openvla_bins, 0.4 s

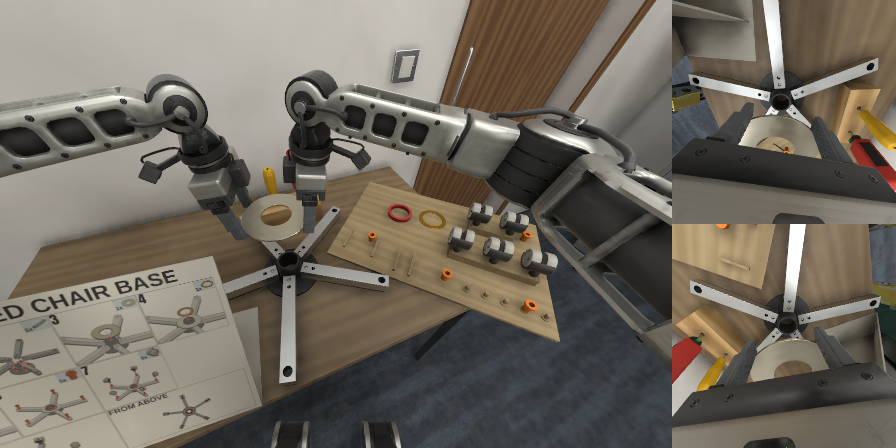R -57 -26 456, -12 70 71, 12 72 -69, 81. L -184 -14 444, 11 68 72, -13 -71 69, 81. Base. Head 0 46. Camera 528, 0 -69 -72

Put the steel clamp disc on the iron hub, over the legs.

128 171 173 128 129 128 185 128 172 173 128 128 128 186 128 128 128 128 128
